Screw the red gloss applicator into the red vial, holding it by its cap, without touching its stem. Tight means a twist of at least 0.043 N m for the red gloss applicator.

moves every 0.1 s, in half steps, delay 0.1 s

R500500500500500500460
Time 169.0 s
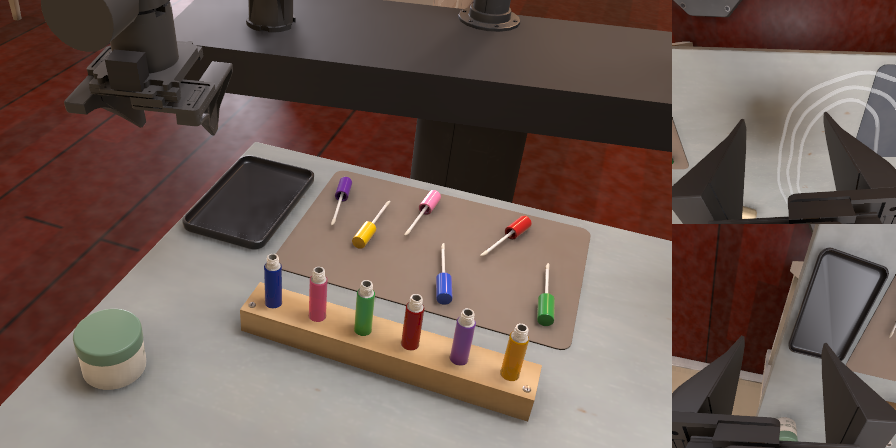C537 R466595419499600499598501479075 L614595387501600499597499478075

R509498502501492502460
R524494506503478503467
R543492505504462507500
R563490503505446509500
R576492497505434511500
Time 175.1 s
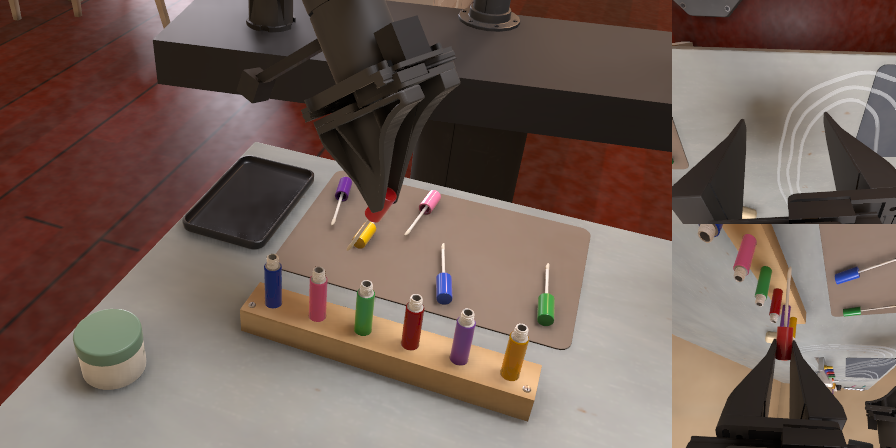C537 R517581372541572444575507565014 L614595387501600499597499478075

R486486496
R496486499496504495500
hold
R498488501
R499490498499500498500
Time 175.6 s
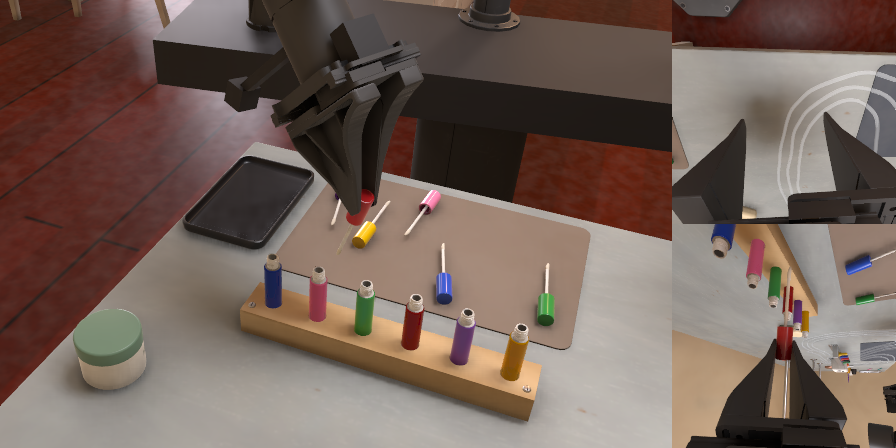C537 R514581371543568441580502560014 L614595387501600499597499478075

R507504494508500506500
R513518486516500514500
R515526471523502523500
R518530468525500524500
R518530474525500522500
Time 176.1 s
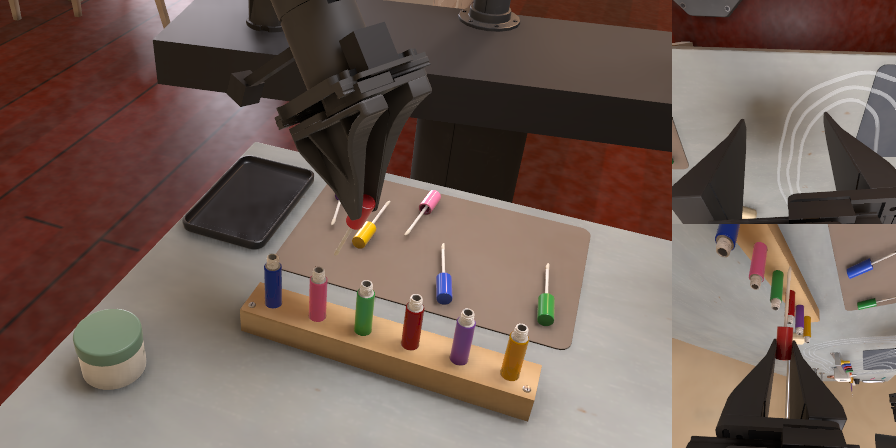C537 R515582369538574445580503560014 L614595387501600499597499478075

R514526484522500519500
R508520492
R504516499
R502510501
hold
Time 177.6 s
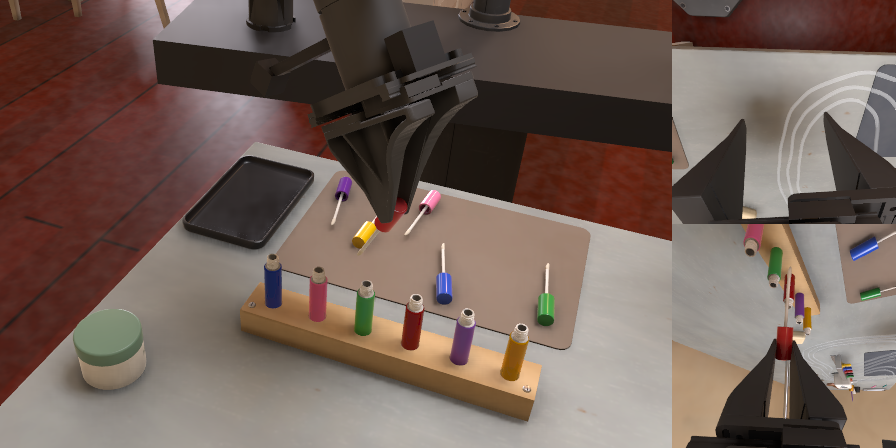C537 R519577364538575446580503560014 L614595387501600499597499478075

R514476492471498477500
R513478494473498477500
R513478494473498477500
R513478494473498478500
R513476494476498480500
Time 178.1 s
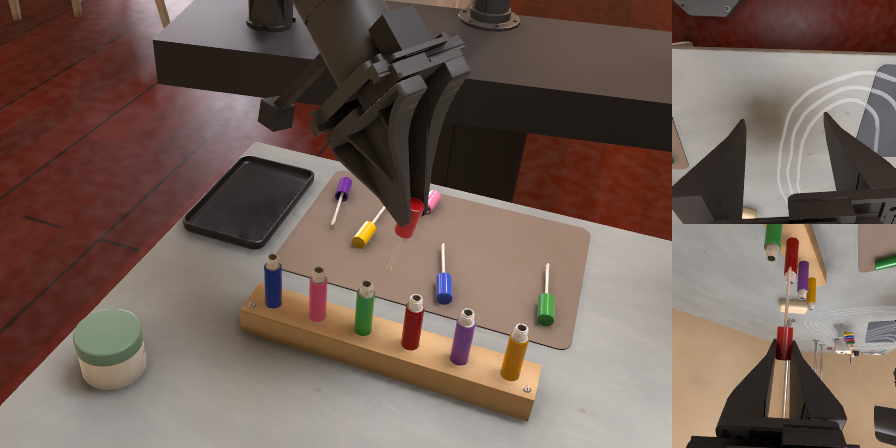C537 R522575361549557434579502561014 L614595387501600499597499478075

R512476497479498483500
R510476497479498485500
R508478498482498486500
R506480498484500488500
R504482499487500489500
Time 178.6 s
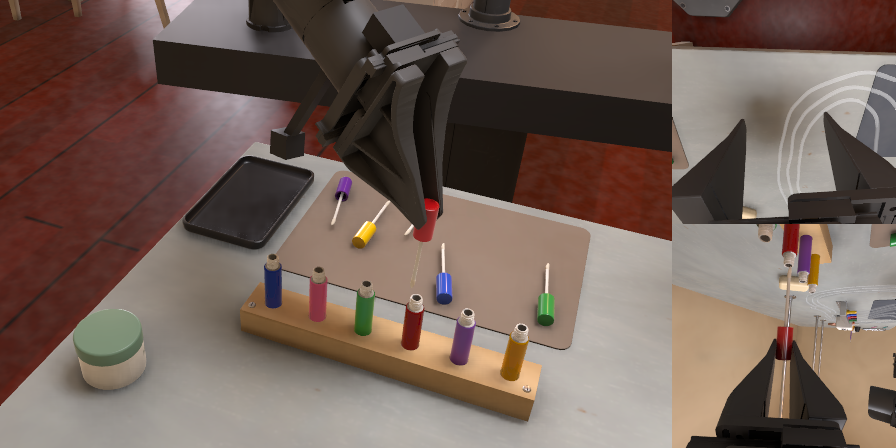C537 R525574360555542428579502561014 L614595387501600499597499478075

R502482499489498491500
hold
hold
hold
hold
R498504501498500501500
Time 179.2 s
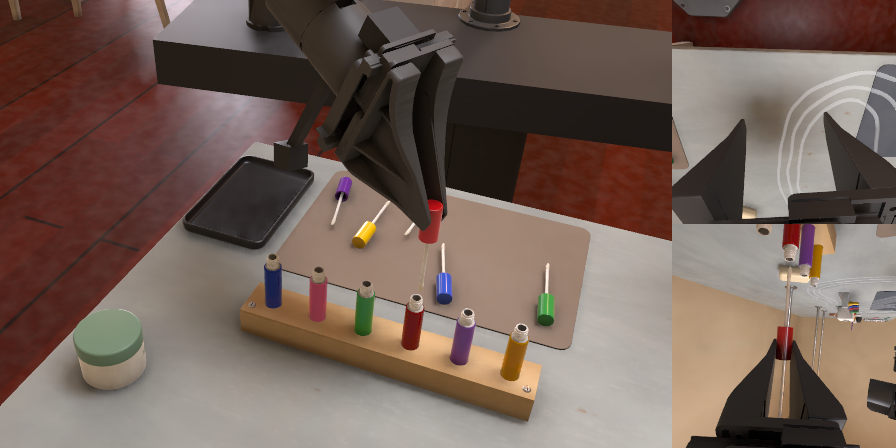C537 R525573360557537427579502562014 L614595387501600499597499478075

R496520499501498502500
R495520497501498504500
R497520497499498504500
R498522499501498504500
R495524497
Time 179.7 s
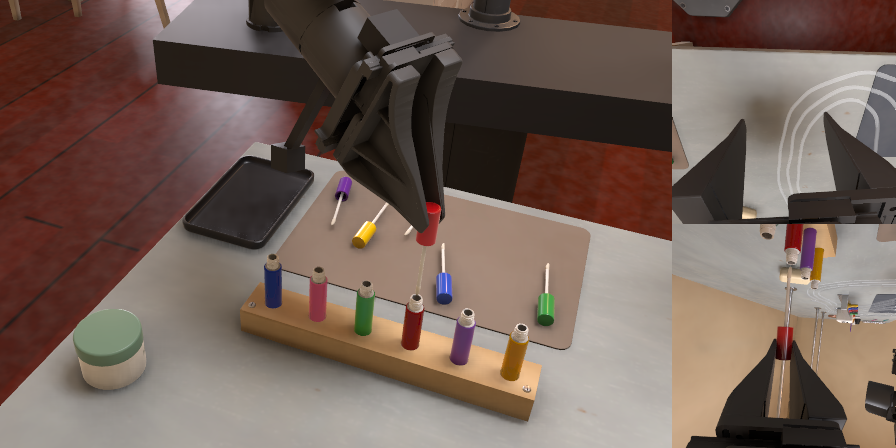C537 R525574360557538427578504562014 L614595387501600499597499478075

R498526499
R498528501504498501500
R498540501504500499500
R499554502503500497500
R497568503501502496500
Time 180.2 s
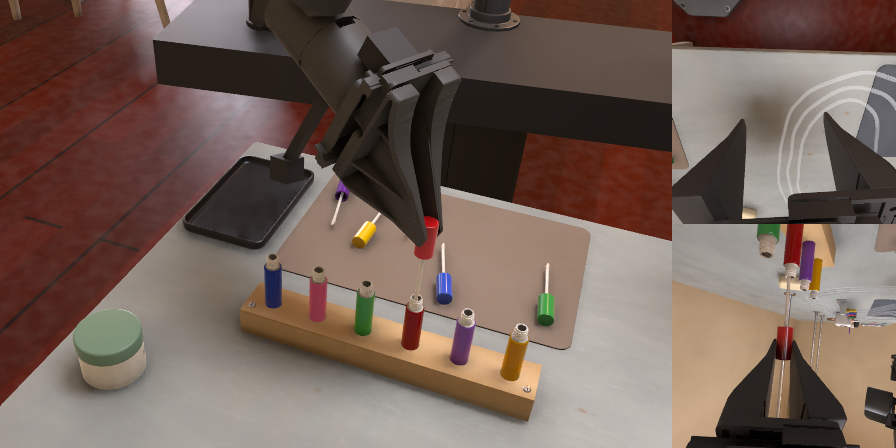C537 R525578360557539427578503563014 L614595387501600499597499478075

R495572505
R495562505503500495500
R495548504
R497538503
R499534502
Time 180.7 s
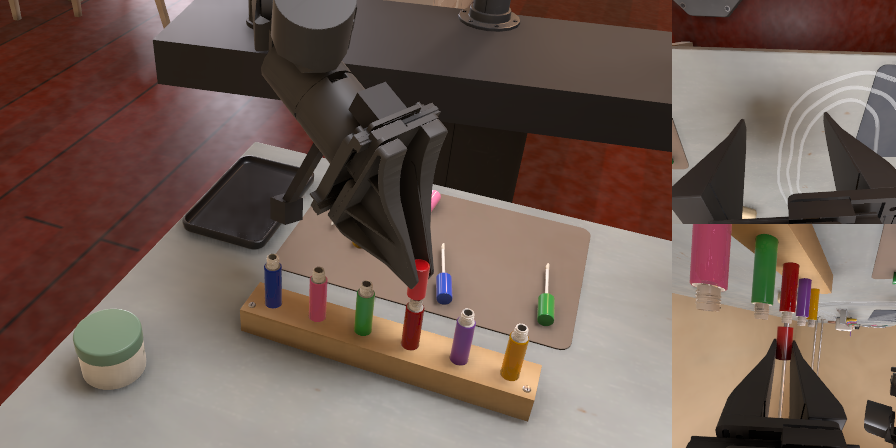C537 R525588360557537427578502562014 L614595387501600499597499478075

R499530504
hold
hold
R502510506501512498500
R505496505499524496500
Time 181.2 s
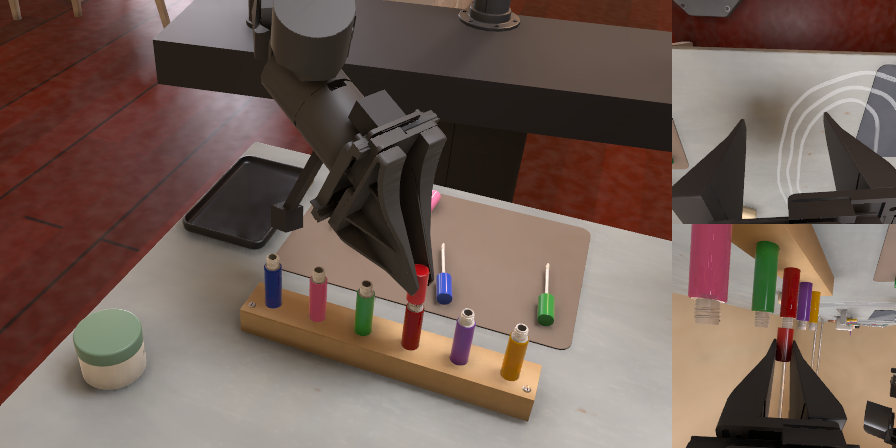C537 R525589360558536427578502562014 L614595387501600499597499478075

R502496506501538496500
R498498509503546495500
R500496506501550496500
R500496506501550496500
R502512506505554496500
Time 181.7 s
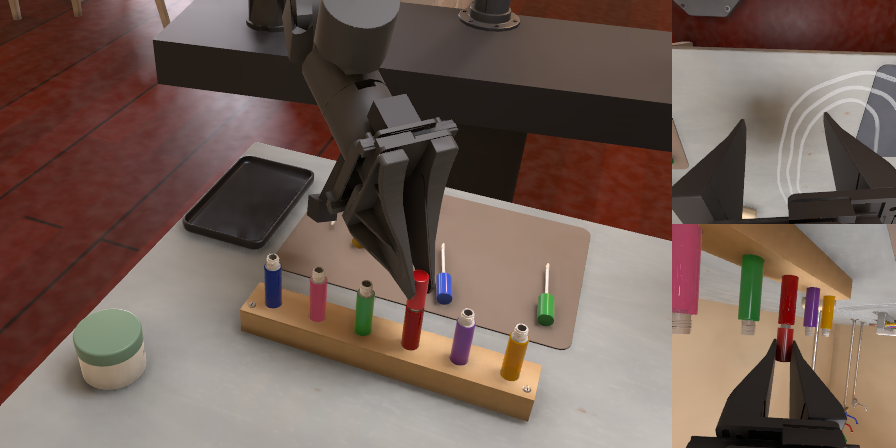C537 R526590360535535413593499537014 L614595387501600499597499478075

R502526506509558495500
R500528506509566495500
R499528504509572495500
R499528502508572498500
R498528501508568498500
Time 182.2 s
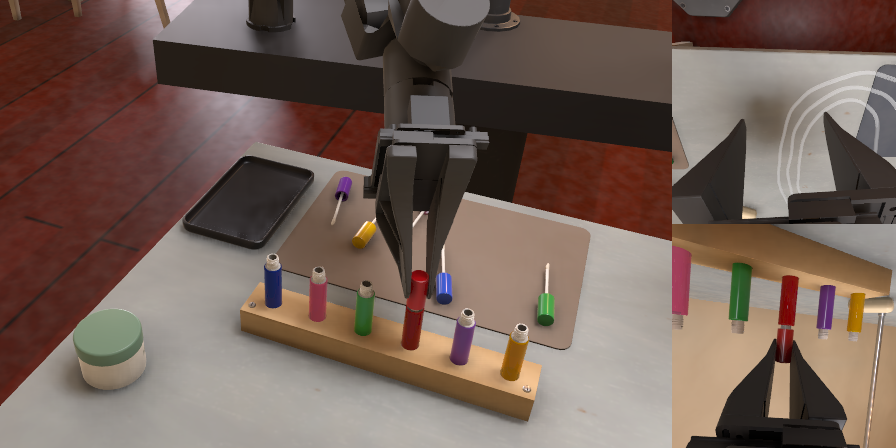C537 R525590360493536407599494491014 L614595387501600499597499478075

R500530500508560498500
R504528499506550498500
R504528501506542498500
R506528500506534498500
R504528501506530498500
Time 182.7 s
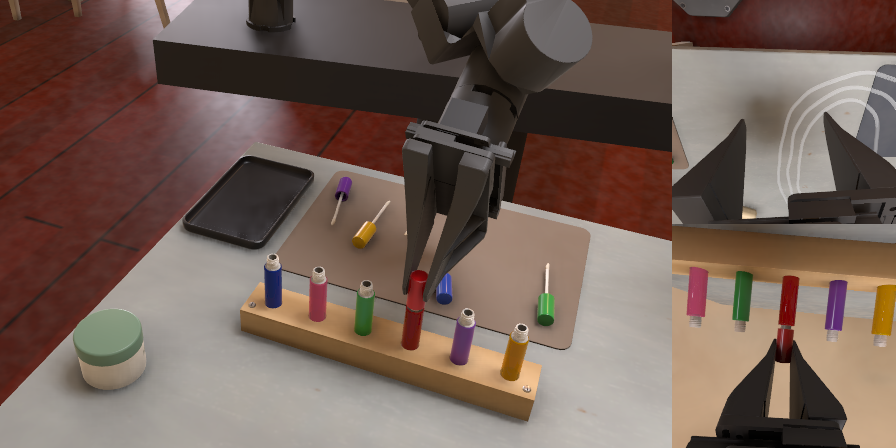C537 R525591360456538419586492450014 L614595387501600499597499478075

R504526501506526498500
R502528501506524500500
R502526499506522500500
R502528499506520500500
R502526501506518500500
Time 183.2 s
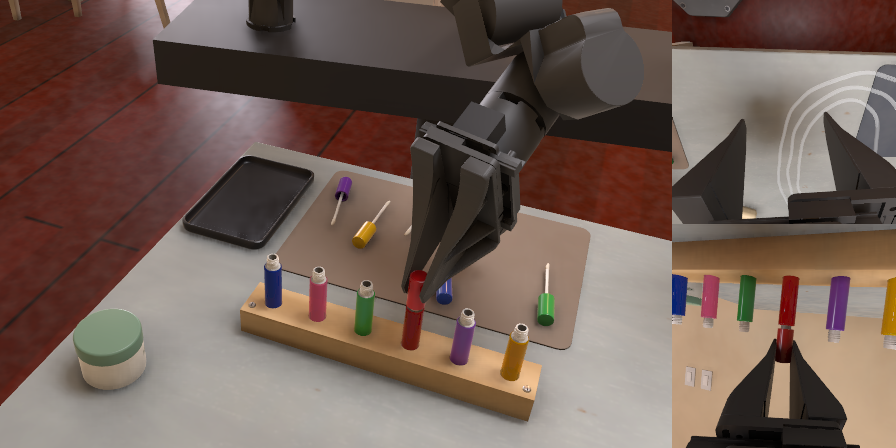C537 R525592360441540430574491433014 L614595387501600499597499478075

R502526501506516498500
R501526502504514501500
R501526502504510501500
hold
hold
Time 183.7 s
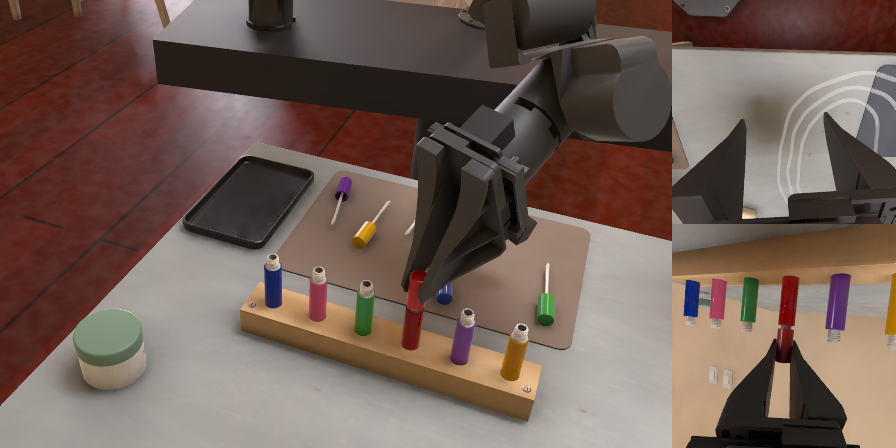C537 R525592360434540437566491425014 L614595387501600499597499478075

hold
R503526503506500500520
hold
hold
R501518502504498501500
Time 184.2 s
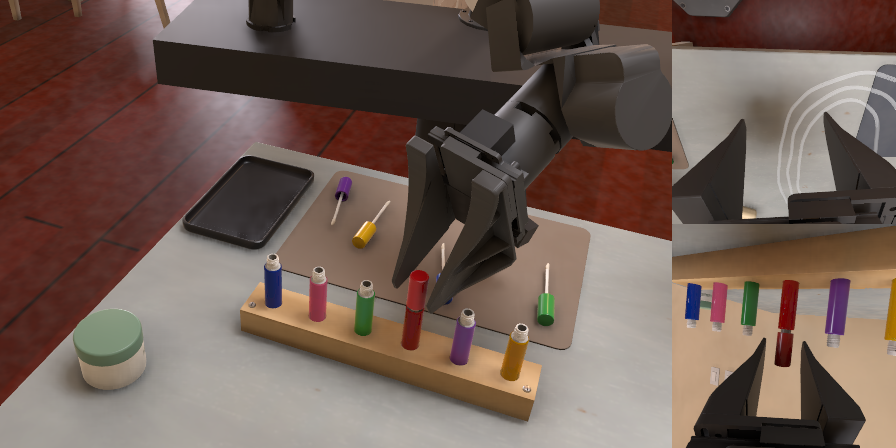C537 R525593360433541438565492425034 L614595387501600499597499478075

R502504499501494498500
R499488498501486496500
R498476501502478493500
R498468499502472491500
R498466494502470491500
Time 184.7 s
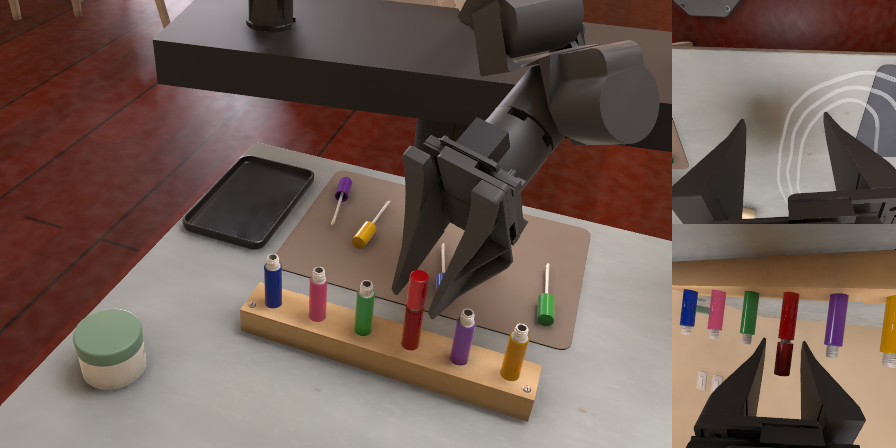C537 R524594360439543433571493430034 L614595387501600499597499478075

R498470492504468491500
R498476494506462492500
R499484496510456493500
R501490498515448494500
R501492498519438495500
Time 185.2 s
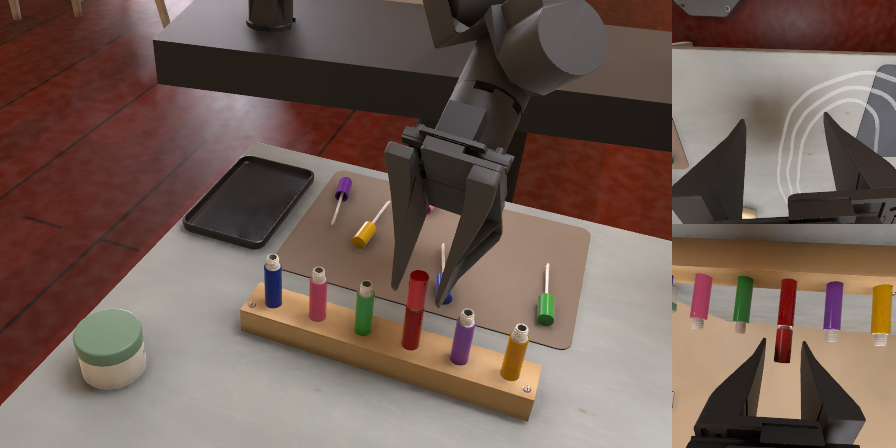C537 R524591359461550422587493452034 L614595387501600499597499478075

R501500498527424499500
R502512499536410502500
R501518502538398508500
R502504499530392510500
R505500495515388510500
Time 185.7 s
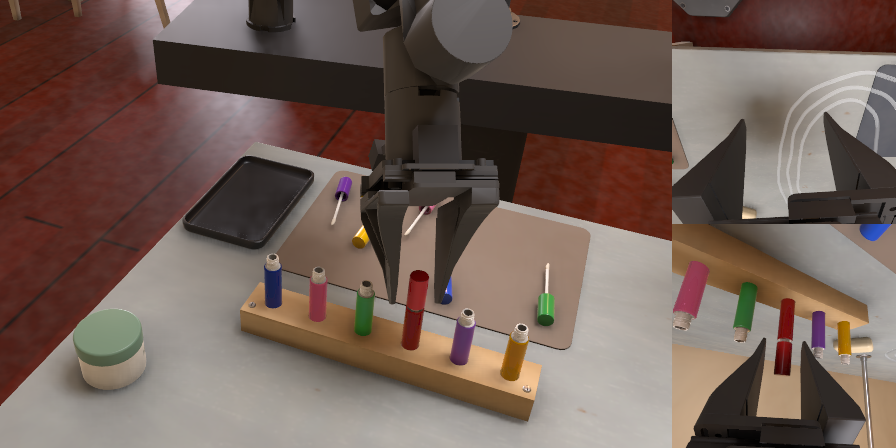C537 R525594360509569428599499511034 L614595387501600499597499478075

R502510499509388510500
R497520505507398510500
R494524508505412509500
R496518507504428505500
R496514507503444503500
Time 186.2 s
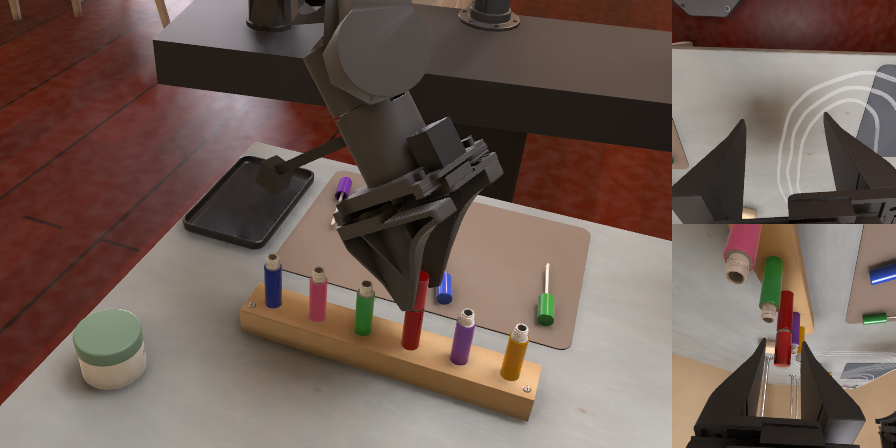C537 R526594359550573454564504577034 L614595387501600499597499478075

R499502502501464502500
R504492501499484502500
R505486496496498501478
hold
R501492496
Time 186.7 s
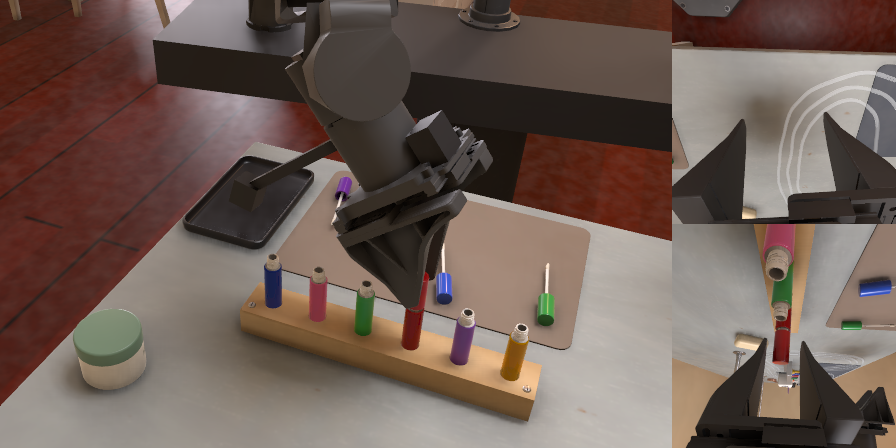C537 R526594360556574464549506587022 L614595387501600499597499478075

hold
R504492501499508498500
R504490499499524496497
R502488499498548494500
R503486497498570492500
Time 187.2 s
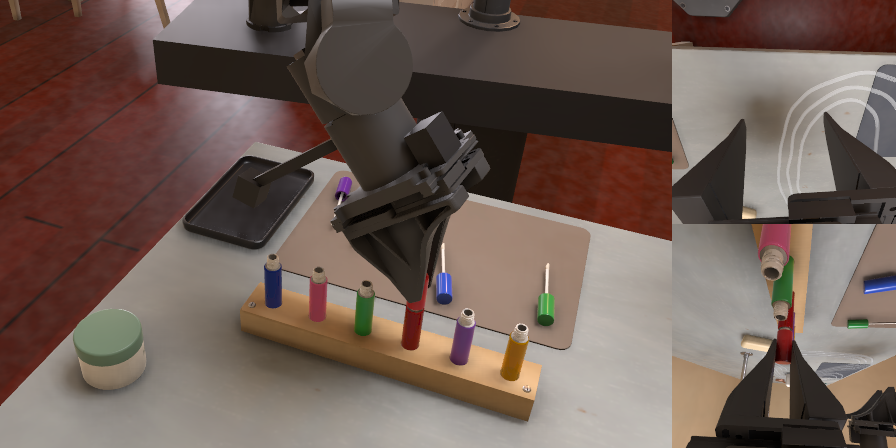C537 R526594359554574459556505583015 L614595387501600499597499478075

R503484495495588491500
R502480493494600487500
R502488493495608489500
R501504496499612490500
R498516501502610491500
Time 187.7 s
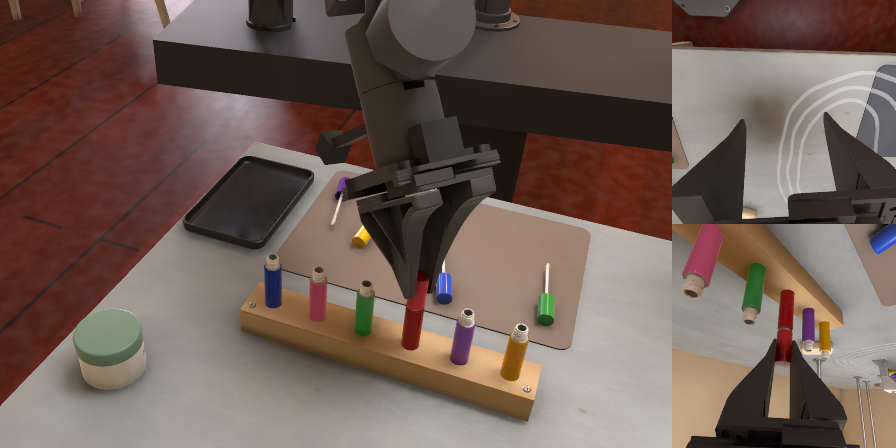C537 R526593359520572434596500529015 L614595387501600499597499478075

R498518501500604494500
R498518501501594496500
R498518501501580498500
R499518502501564498500
R499518502502550499500
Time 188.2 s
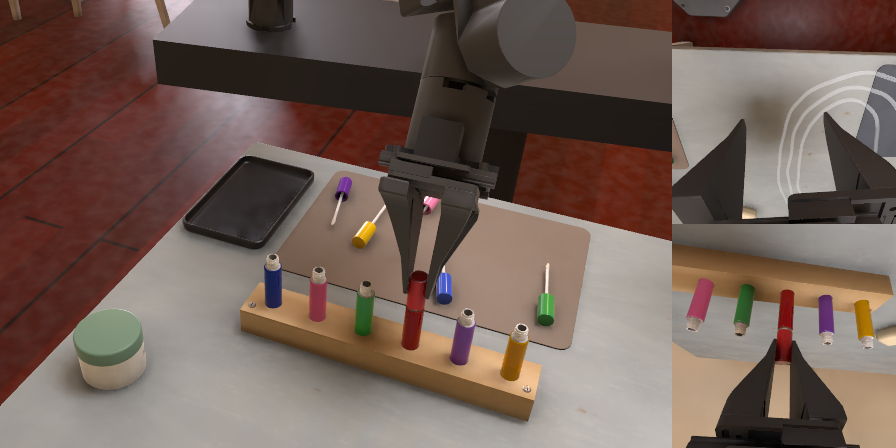C537 R526593359477572435591494460015 L614595387501600499597499478075

R499518502502534501500
hold
hold
R499516502503504503500
hold
